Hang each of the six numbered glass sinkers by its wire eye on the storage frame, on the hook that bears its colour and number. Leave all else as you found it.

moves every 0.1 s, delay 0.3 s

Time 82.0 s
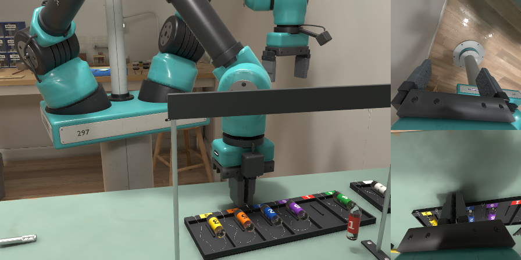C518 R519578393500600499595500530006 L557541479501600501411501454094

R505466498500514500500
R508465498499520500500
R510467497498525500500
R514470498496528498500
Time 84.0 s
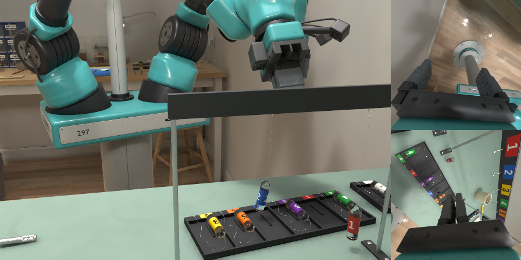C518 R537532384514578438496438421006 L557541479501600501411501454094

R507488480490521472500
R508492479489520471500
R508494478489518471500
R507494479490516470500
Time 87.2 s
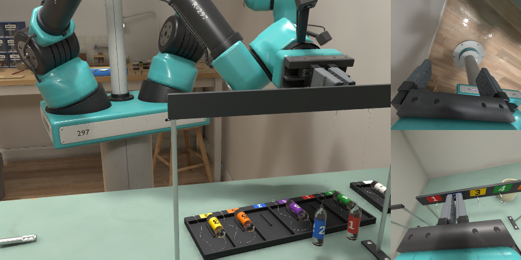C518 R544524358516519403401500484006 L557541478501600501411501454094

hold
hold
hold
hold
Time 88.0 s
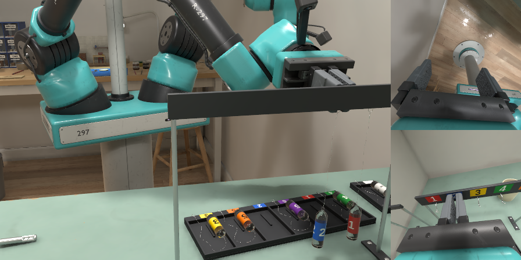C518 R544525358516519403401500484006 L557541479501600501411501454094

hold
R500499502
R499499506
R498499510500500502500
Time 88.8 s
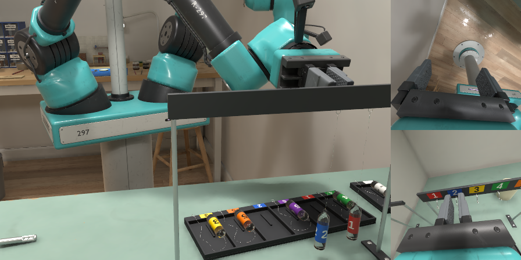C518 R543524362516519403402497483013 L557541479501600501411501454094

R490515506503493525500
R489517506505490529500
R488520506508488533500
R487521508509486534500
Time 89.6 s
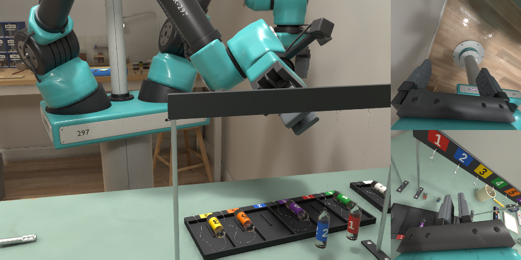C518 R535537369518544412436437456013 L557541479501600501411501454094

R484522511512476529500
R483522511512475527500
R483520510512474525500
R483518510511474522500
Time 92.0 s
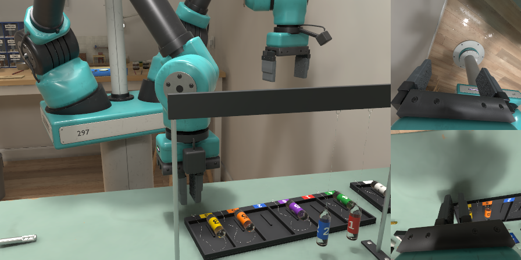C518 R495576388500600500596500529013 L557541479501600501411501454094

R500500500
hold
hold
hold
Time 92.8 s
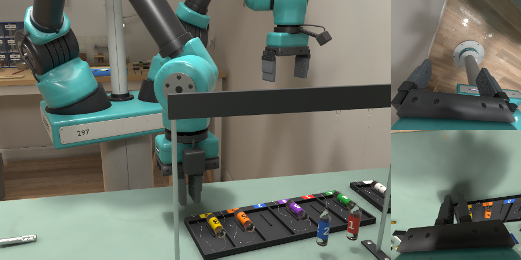C518 R495576388500600500595500530013 L557541479501600501411501454094

R502512496
R502507494
R502503495
R501502497
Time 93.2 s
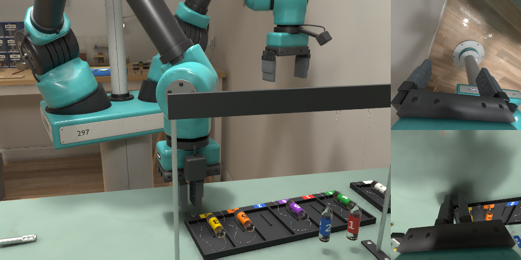C518 R496580387500600499595500530013 L557541478501600501411501454094

hold
hold
R500499500499500500494
hold
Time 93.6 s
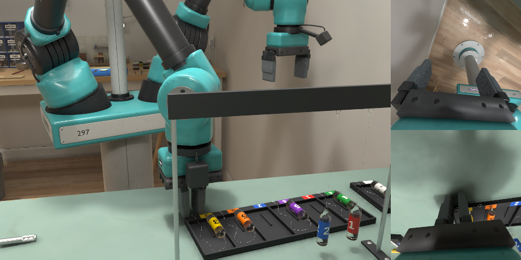C518 R496581385500600499595500530013 L557541478501600501411501454094

R500500500500500500500
hold
hold
hold
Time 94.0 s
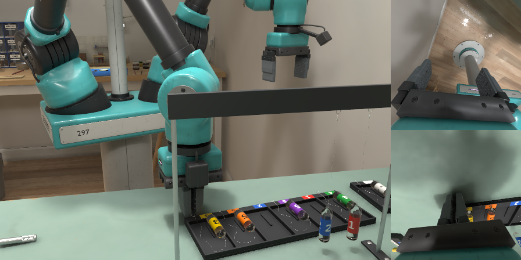C518 R496581385500600498595501530006 L557541479501600501411501454094

hold
hold
hold
R501496500501500500500
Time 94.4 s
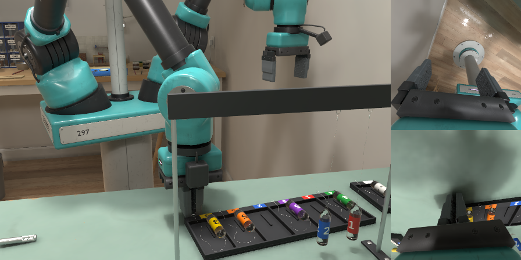C518 R496581385500600498595501530006 L557541479501600501411501454094

R501490500502500500500
R501482500501502500500
R501476499500505500500
R503470498500510500500
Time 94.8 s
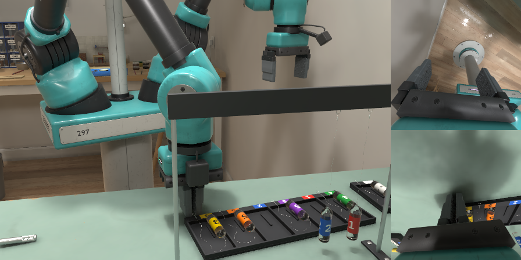C518 R497579385500600500595500530006 L557541478501600501411501454094

R505467498500514500500
R508466498499520500500
R510467497498525500500
R512469497496528498500
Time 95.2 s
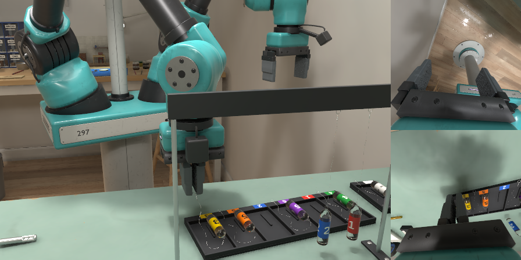C518 R498568385500600500598500519006 L557541479501600501411501454094

R515473497494531496500
R516476497491532495500
R516479498490531494500
R513482498489529492500
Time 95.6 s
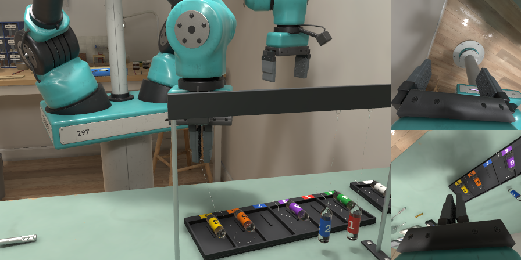C518 R502554384502600495598497480006 L557541479501600501411501454094

R512485497489527491500
R510487496490525490500
R507488496490524488500
R505489495490524488500
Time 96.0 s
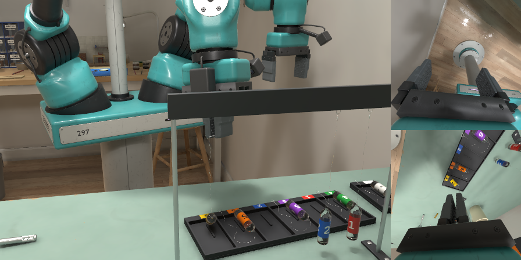C518 R509544382507597475574478437006 L557541478501600501411501454094

R504489495491524487500
R503488494491524486500
R502487493491524484500
R503486492490524482500
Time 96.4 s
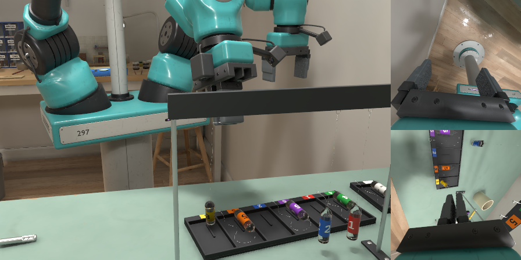C518 R512539380511590457542457420006 L557541479501600501411501454094

R504485492490524481500
R507484490490524479500
R509484488490524477500
R512485487490524474500
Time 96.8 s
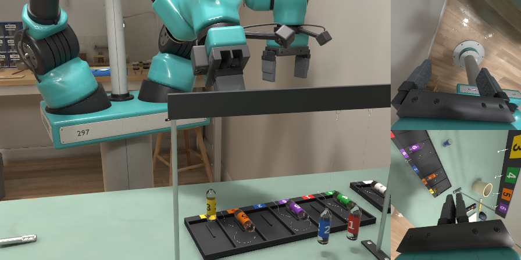C518 R513533377514580442504441420006 L557541478501600501411501454094

R515486486489523473500
R517490484489521472500
R519493484489519470500
R520494484490517470500
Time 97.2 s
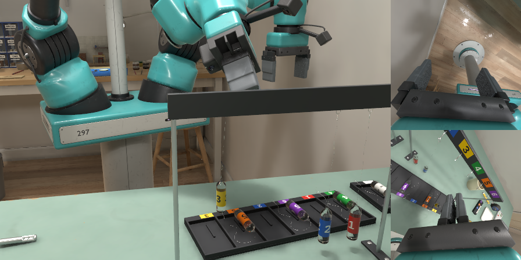C518 R519525371516561423449438440006 L557541478501600501411501454094

R519495485490516470500
R515496488490513471500
R513497490491511473500
R510498492492508477500
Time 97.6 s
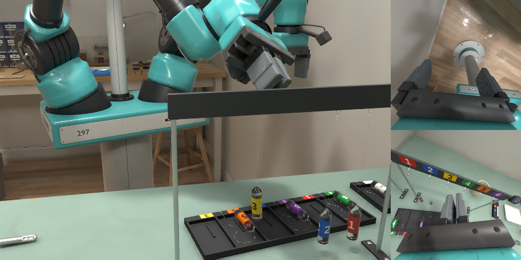C518 R527522365517540410413463467006 L557541479501600501411501454094

R508499495494505482500
R505499497496503488500
R503500498497502493500
R501500499499501497500
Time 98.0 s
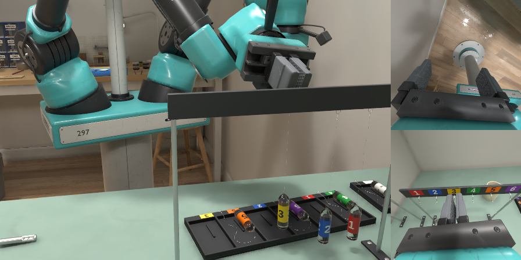C518 R531522361516524404402491481006 L557541479501600501411501454094

R500499500500500499500
R500499500
hold
hold
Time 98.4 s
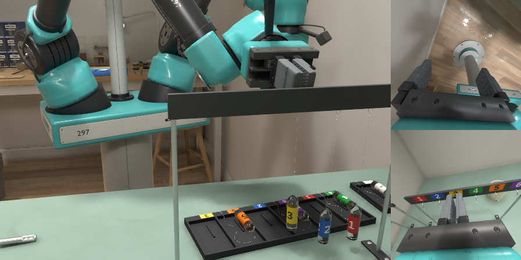C518 R532521361516519403401500484006 L557541479501600501411501454094

hold
hold
hold
hold
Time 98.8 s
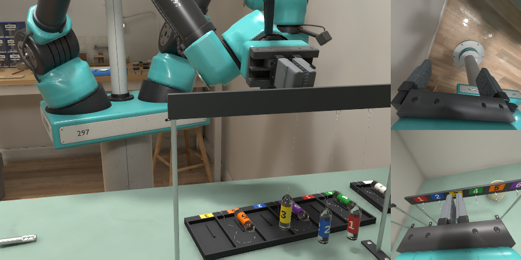C518 R532521361516519403401500483006 L557541479501600501411501454094

hold
R500504498
R500507496499500499500
R501506495
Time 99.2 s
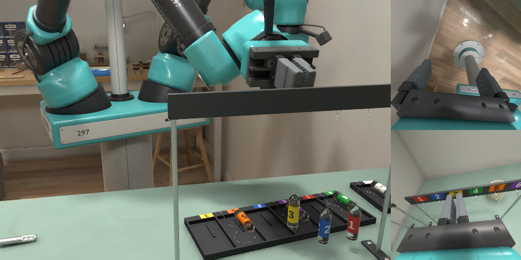C518 R532521361516519403401500483006 L557541479501600501411501454094

R501503495500500500500
R501502495
R501502495
R501502496
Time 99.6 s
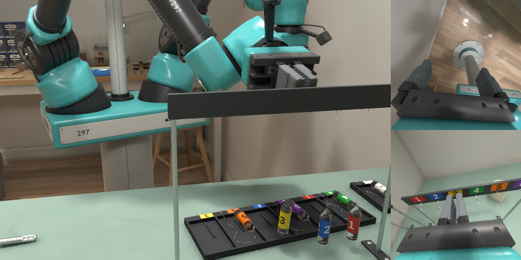C518 R533523359516518403401501483006 L557541479501600501411501454094

R500501497
R500501498
R500502498
hold
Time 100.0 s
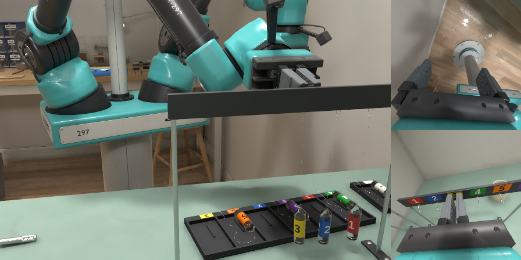C518 R533524357516519403401500483006 L557541479501600501411501454094

hold
R500500500
hold
hold
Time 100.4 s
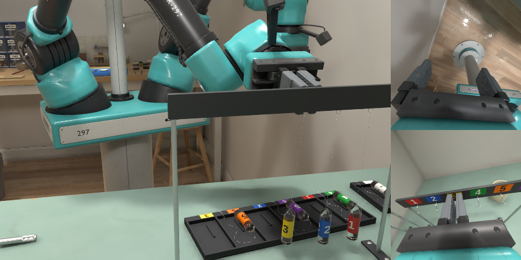C518 R533525356516519403401500483006 L557541479501600501411501454094

hold
hold
hold
hold
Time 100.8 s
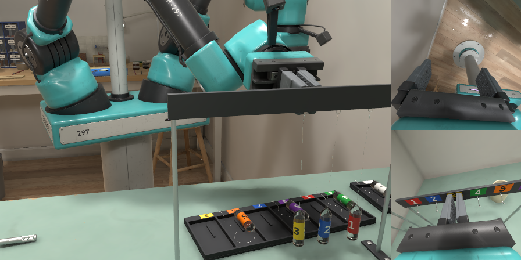C518 R533525356516519403401500483006 L557541478501600501411501454094

hold
R500500500500500500507
hold
hold
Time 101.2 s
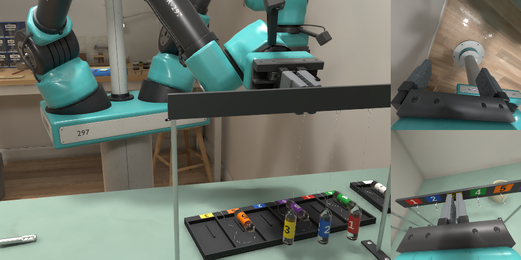C518 R533525356516519403401500483006 L557541479501600501411501454094

hold
R500500501
R499499504
R499499508500500501500
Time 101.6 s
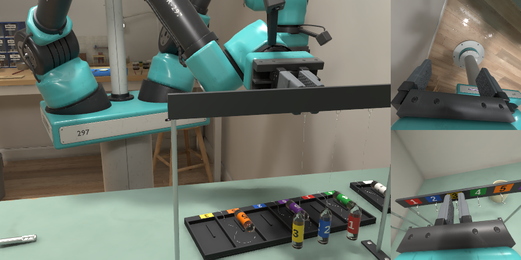C518 R533525356516519403401500483013 L557541479501600501411501454094

R500499512500500503500
R501501514500499506500
R503504514500498511500
R505508513500496516500
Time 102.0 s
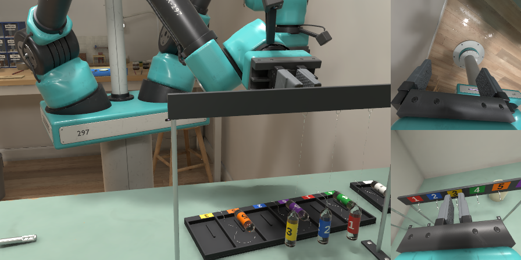C518 R533525359516519403401499483013 L557541478501600501411501454094

R509513513502494522500
R511516512504492527500
R512519513506489531500
R512521514508487533500
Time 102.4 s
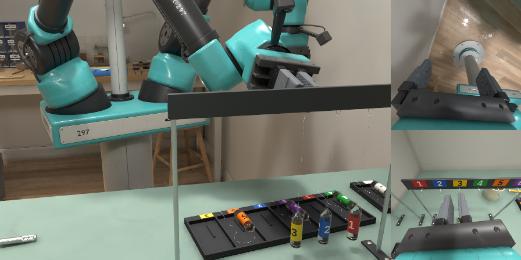C518 R535528365516524404406475478013 L557541478501600501411501454094

R513522516510485533500
R513522517511483533500
R512522517512481532500
R511523517512479531500
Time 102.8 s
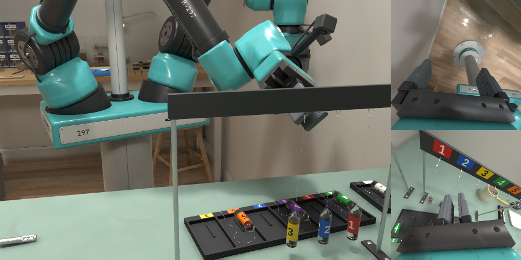C518 R540536371517541410429442460013 L557541478501600501411501454094

R510521517511477529500
R509521517511476527500
R507520517511476525500
R507518517511476522500
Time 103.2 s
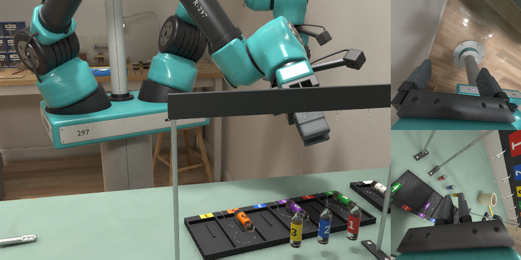C518 R546547379516566427485428432013 L557541479501600501411501454094

R506516516510476520500
R505516515510476518500
R504516515510476516500
R504515514510476515500
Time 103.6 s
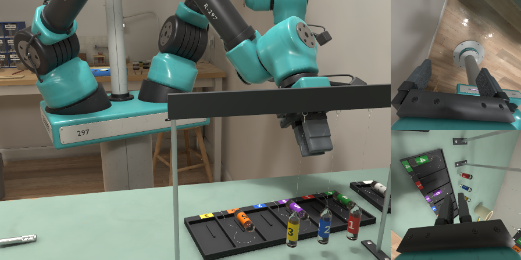C518 R548555385514581443529441424013 L557541478501600501411501454094

R504513514510475514500
R504513514510475513500
R503513514510474512500
R502513514511473511500
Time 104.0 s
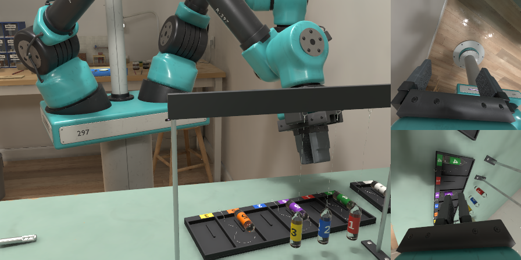C518 R551562392511592463571467438013 L557541479501600501411501454094

R502514514511471510500
R503514515511469509500
R503515514511469508500
R503514513509470506500
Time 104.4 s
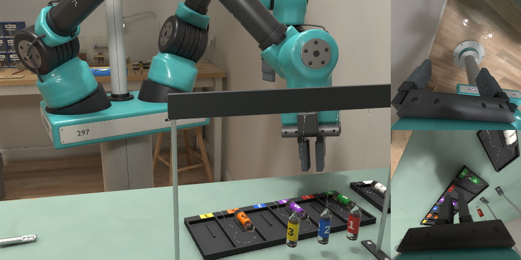C518 R552568399506598482594489469013 L557541479501600501411501454094

R502513511507473504500
R502510509505478502500
R502507506503484501500
R501504503501491500500
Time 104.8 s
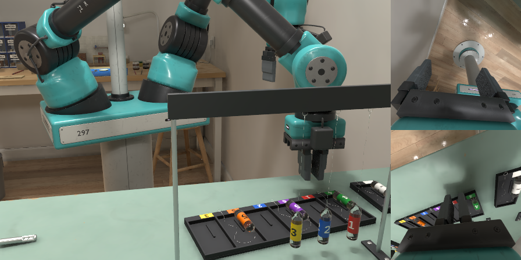C518 R553574405501600498599500513013 L557541479501600501411501454094

R500502501500496500500
R500501501500498500500
R500501501
R500501500
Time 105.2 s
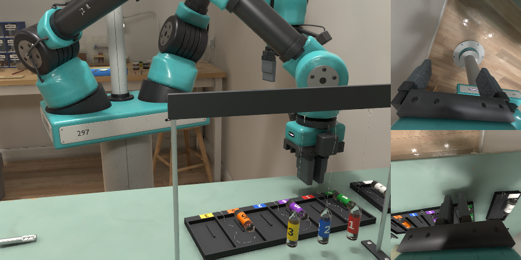C518 R554577406500600500596500528013 L557541478501600501411501454094

hold
hold
hold
hold
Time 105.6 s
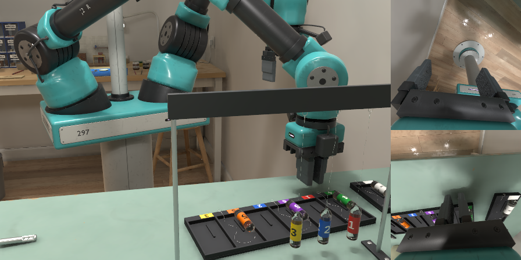C518 R554577406500600500595500530013 L557541479501600501411501454094

hold
hold
hold
hold
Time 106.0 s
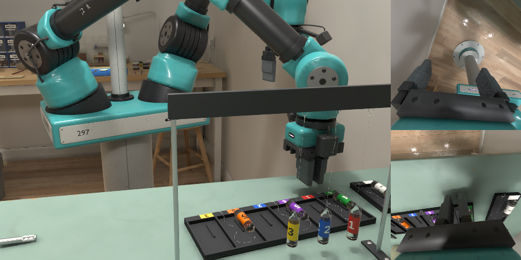C518 R554577406500600500596500530013 L557541479501600501411501454094

R501505498499499500500
R502509497498498500500
R502509496
R502506495
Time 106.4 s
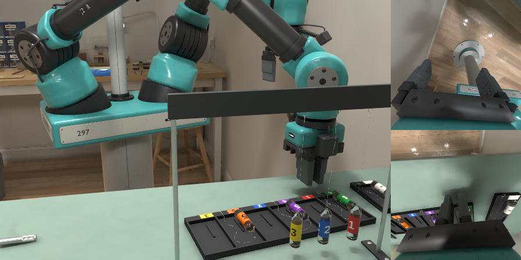C518 R554577406500600500595500530013 L557541479501600501411501454094

R501503495
R501501497
R500501498
R500501499
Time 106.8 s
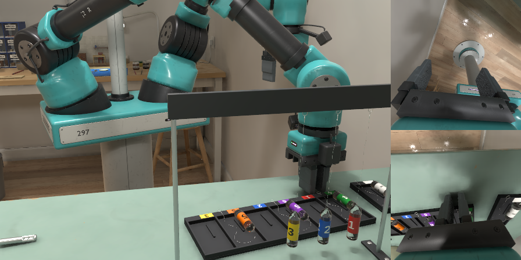C518 R555581404500600499595501531013 L557541479501600501411501454094

R500500500500500500494
R500500500
hold
hold
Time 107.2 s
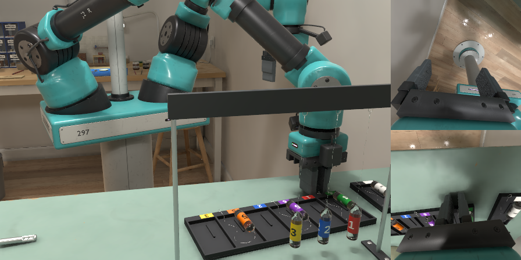C518 R555581404500600499595501531013 L557541479501600501411501454094

hold
R500500500500500500497
hold
hold
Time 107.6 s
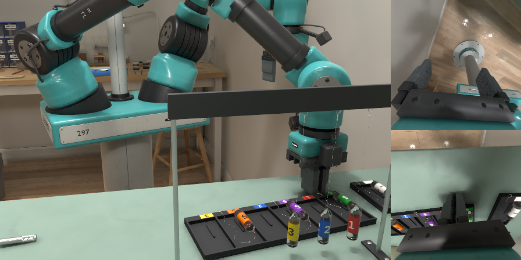C518 R555581404500600499595501531006 L557541479501600501411501454094

R500500500500500500508
hold
hold
hold
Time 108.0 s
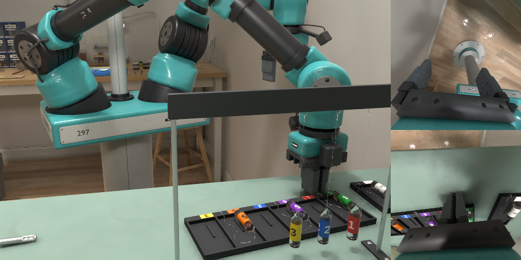C518 R555581404500600499595501531006 L557541479501600501411501454094

hold
R500495500501501500500
R501490500
R501483500501503499500
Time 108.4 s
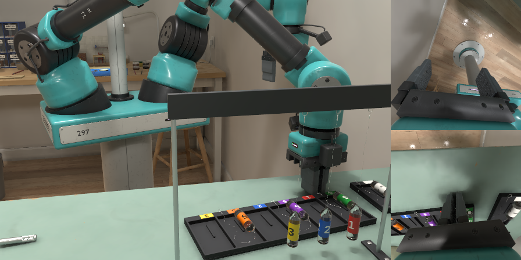C518 R555581404500600499595501531006 L557541479501600501411501454094

R501476499501505500500
R503469499500509500500
R505467499500513500500
R507465498499518500500
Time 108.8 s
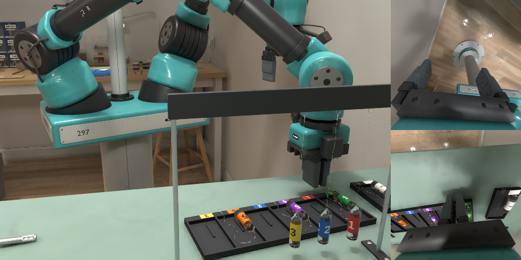C518 R555573403500600500596500527006 L557541478501600501411501454094

R509467497498523500500
R512470498496526498500
R515471497494529497500
R516475498492530495500
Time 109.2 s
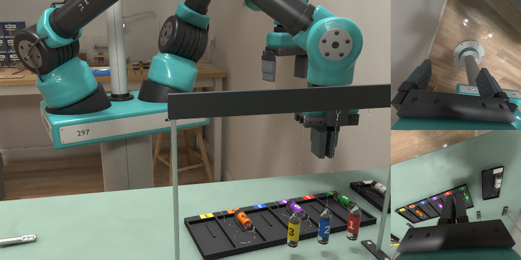C518 R558559403501600498600499500006 L557541479501600501411501454094

R516478498490530493500
R515481498489530492500
R514482497488530490500
R510485496488529488500
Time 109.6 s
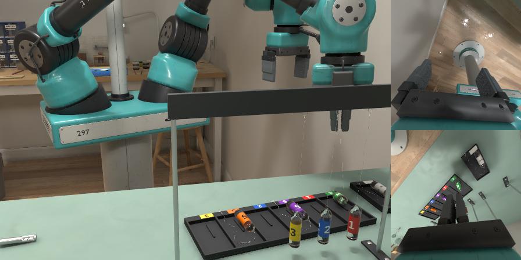C518 R564547402505599485590489457006 L557541478501600501411501454094

R508485495488529487500
R506486493489529485500
R504485493489528484500
R501485491489528483500
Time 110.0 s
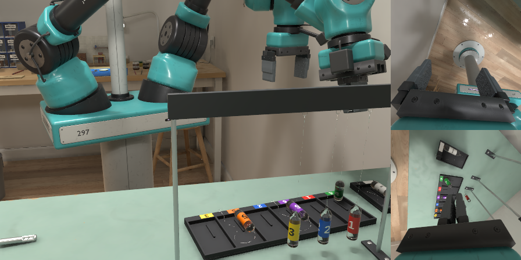C518 R569540400510593464558465427006 L557541478501600501411501454094

R497485490490527481500
R491484486490526479500
R486484482490524479500
R481486479490523478500
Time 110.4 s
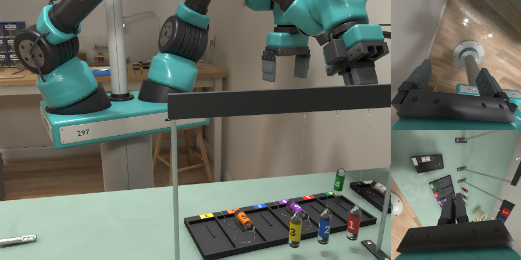C518 R570533396514582444513443419006 L557541479501600501411501454094

R475487476491522476500
R469490473491521475500
R465493471491519476500
R461495469491518475500
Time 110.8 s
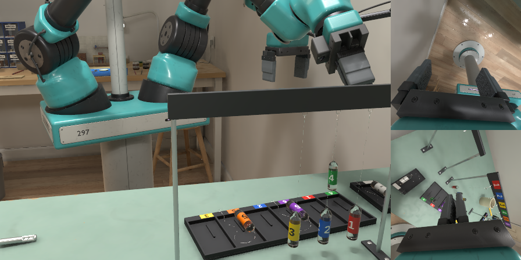C518 R561526387517566427464435433006 L557541479500600501411501454094

R457494467491518473500
R457495469491516471500
R460495472491514471500
R464496475491512473500
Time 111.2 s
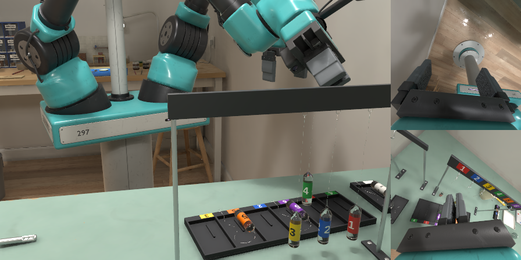C518 R544523374517548414425450457006 L557541478500600501411501454094

R468497479492510475500
R474498484493508479500
R479499488494506483500
R486500492496503488500
